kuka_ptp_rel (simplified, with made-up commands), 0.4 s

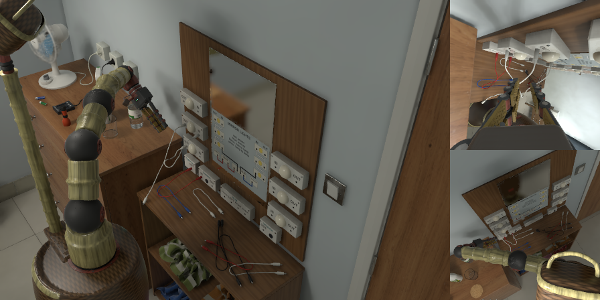R joints -50 31 42 36 -38 102 37, 561 376 320, 18 -74 -65, 19 -63 76, 24. Torso joints 235. Base. Camera -299 -1181 1513, 49 63 -60, 79 -62 0

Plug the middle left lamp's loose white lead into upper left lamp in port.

PTP_REL {A1 -3.89, A2 -13.04, A3 7.85, A4 13.48, A5 1.12, A6 -12.36, A7 -19.43}
GRIP(30.4)
